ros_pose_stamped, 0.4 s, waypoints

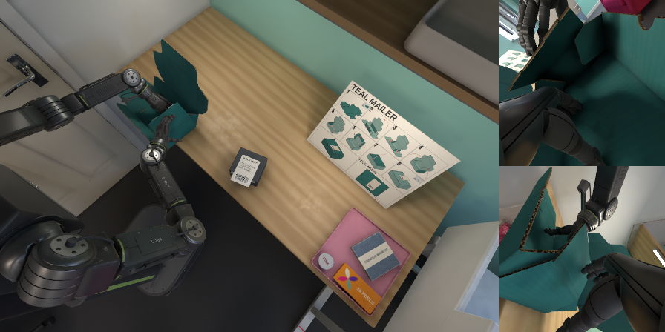R 511 13 888, 70 -12 -70, 52 77 38, 81, tips 13 -8 104, 18 87 105, 3 86 106, -11 86 102, -24 85 87. L 573 144 812, 11 -6 -99, 5 100 -5, 81, tips 13 12 101, 18 -85 106, 3 -85 105, -11 -86 102, -24 -85 88. Base. Camera 273 -484 1736, 29 18 -94, 53 -85 1
right_pose: {position: {x: 0.5114, y: 0.0132, z: 0.8878}, orientation: {x: 0.332, y: 0.861, z: 0.076, w: 0.377}}
right_gripper: {position: 0.0806}
right_thumb: {thumb_x: 0.0126, thumb_y: -0.0076, thumb_z: 0.1041}
right_index: {index_x: 0.0178, index_y: 0.0871, index_z: 0.1049}
right_middle: {middle_x: 0.0033, middle_y: 0.0861, middle_z: 0.1055}
right_ring: {ring_x: -0.0109, ring_y: 0.0862, ring_z: 0.1025}
right_little: {little_x: -0.0238, little_y: 0.0851, little_z: 0.0874}
left_pose: {position: {x: 0.5728, y: 0.1442, z: 0.8115}, orientation: {x: 0.025, y: 0.998, z: -0.028, w: 0.056}}
left_gripper: {position: 0.0806}
left_thumb: {thumb_x: 0.0129, thumb_y: 0.0118, thumb_z: 0.1008}
left_index: {index_x: 0.0175, index_y: -0.0848, index_z: 0.1057}
left_middle: {middle_x: 0.0033, middle_y: -0.0854, middle_z: 0.1052}
left_ring: {ring_x: -0.0105, ring_y: -0.0856, ring_z: 0.1021}
left_little: {little_x: -0.0237, little_y: -0.0848, little_z: 0.0875}
base: {forward: 0.0000, left: 0.0000, turn_left: 0.000}

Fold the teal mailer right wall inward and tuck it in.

right_pose: {position: {x: 0.5112, y: 0.0095, z: 0.8799}, orientation: {x: 0.331, y: 0.863, z: 0.073, w: 0.375}}
right_gripper: {position: 0.0769}
right_thumb: {thumb_x: 0.0126, thumb_y: -0.0047, thumb_z: 0.1051}
right_index: {index_x: 0.0178, index_y: 0.0849, index_z: 0.1053}
right_middle: {middle_x: 0.0034, middle_y: 0.0858, middle_z: 0.1055}
right_ring: {ring_x: -0.0108, ring_y: 0.0856, ring_z: 0.1024}
right_little: {little_x: -0.0234, little_y: 0.0849, little_z: 0.0874}
left_pose: {position: {x: 0.5706, y: 0.1469, z: 0.8031}, orientation: {x: 0.024, y: 0.998, z: -0.023, w: 0.053}}
left_gripper: {position: 0.0695}
left_thumb: {thumb_x: 0.0154, thumb_y: 0.0100, thumb_z: 0.1017}
left_index: {index_x: 0.0176, index_y: -0.0841, index_z: 0.1052}
left_middle: {middle_x: 0.0044, middle_y: -0.0775, middle_z: 0.1070}
left_ring: {ring_x: -0.0105, ring_y: -0.0855, ring_z: 0.1021}
left_little: {little_x: -0.0236, little_y: -0.0854, little_z: 0.0872}
base: {forward: -0.0003, left: 0.0002, turn_left: 0.001}
